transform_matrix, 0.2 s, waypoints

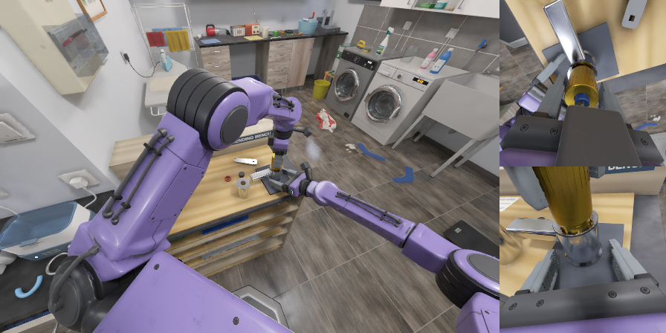R 581 117 41, 33 86 -39, 93 -35 0, 78. L 590 138 134, 0 0 -100, 96 28 0, 53. Base. Head 26 48. Camera 116 33 611, 60 29 -74, 44 -90 0
right matrix: 0.139 0.935 0.327 0.581 0.366 -0.355 0.860 0.117 0.920 0.000 -0.392 0.041; gripper: 0.078
left matrix: -0.285 0.959 0.000 0.590 0.959 0.285 0.003 0.138 0.003 0.000 -1.000 0.134; gripper: 0.053
base: 0.000 0.000 0.000
head: 0.452 0.838

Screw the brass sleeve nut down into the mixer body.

right matrix: 0.147 0.936 0.319 0.581 0.398 -0.351 0.848 0.116 0.906 0.002 -0.424 0.024
left matrix: -0.447 0.895 -0.002 0.593 0.895 0.447 0.003 0.139 0.003 0.000 -1.000 0.132
